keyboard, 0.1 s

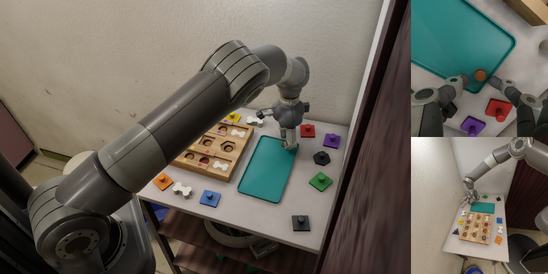R 171 875 785, 0 100 0, -9 0 100, 33, tips 0 -29 176, 30 125 157, 0 27 177, -30 124 157. Base. Camera 914, -9 72 68, 99 12 0

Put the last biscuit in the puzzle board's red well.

> s4
